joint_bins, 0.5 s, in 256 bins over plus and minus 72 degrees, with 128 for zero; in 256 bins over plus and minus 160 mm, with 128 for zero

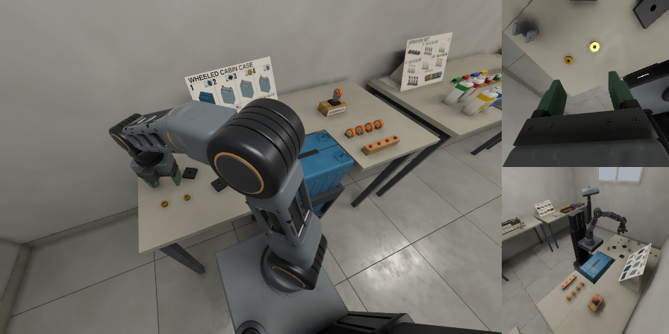R joints -38 15 101 0 64 58, 402 270 147, 0 0 -100, -34 -94 0, 70. Torso joints 392. Base. Head -22 52. Camera 10 138 612, 57 -23 -79, -38 -93 0

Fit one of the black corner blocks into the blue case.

144 152 114 129 118 124 190 128 128 128 128 128 128
